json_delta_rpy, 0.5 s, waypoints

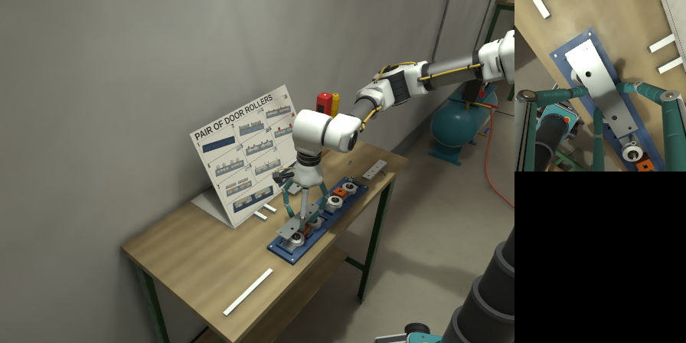R 537 -48 60, 1 0 -100, 3 -100 0, 43, tips 0 -27 198, 30 17 200, -21 8 198. Base. Camera 490 732 801, 17 -78 -60, -98 -21 -1

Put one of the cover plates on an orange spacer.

{"arm": {"position": {"x": -10.4, "y": 5.6, "z": -7.3}, "rotation": {"roll": 0.0, "pitch": 0.4, "yaw": 0.0}, "grip": 0.16, "thumb": {"thumb_x": 0.0, "thumb_y": 4.5, "thumb_z": -1.1}, "index": {"index_x": -13.5, "index_y": -8.4, "index_z": -3.1}, "middle": {"middle_x": 8.6, "middle_y": 0.4, "middle_z": -1.9}}, "base": {"forward": -0.1, "left": 0.0, "turn_left": 0.0}}
